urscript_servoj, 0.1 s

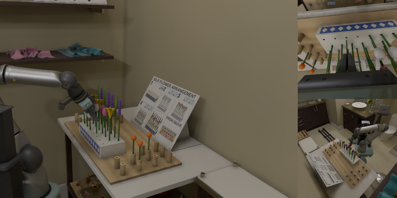R joints 88 -39 19 131 29 58 -34, 235 -221 161, 37 -38 -85, 72 70 0, 3. Torso joints 320. Camera -920 -733 670, 93 21 -31, 24 -97 4
servoj([1.5405, -0.6743, 0.3338, 2.2901, 0.5017, 1.0171, -0.5858])
rq_move(247)
set_torso([0.320])

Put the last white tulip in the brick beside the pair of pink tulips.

servoj([1.5390, -0.6744, 0.3342, 2.2955, 0.5027, 1.0116, -0.5869])
rq_move(255)
